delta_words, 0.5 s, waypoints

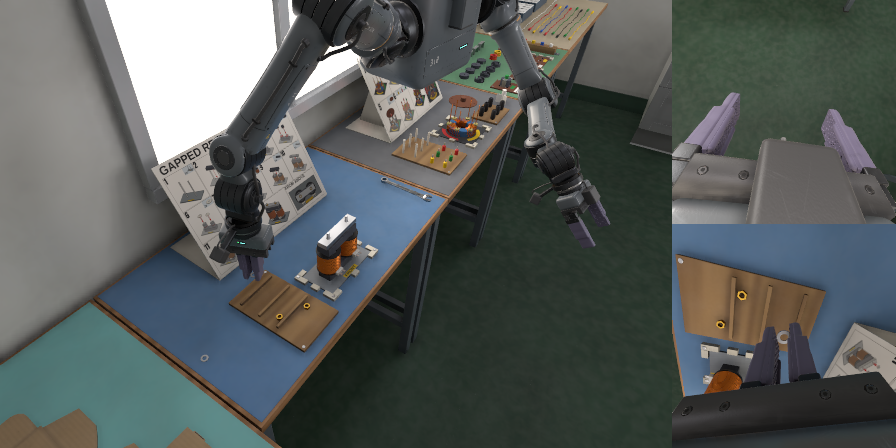R -181 688 630, 0 100 -1, -98 0 19, 14. L 633 735 799, 52 71 -48, -68 0 -73, 94. Base. Camera 799, -1 66 75, 100 1 0

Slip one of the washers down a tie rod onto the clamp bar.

R right 104 up 36 away 61 ccw 14 close 2 L right 0 tipaway 0
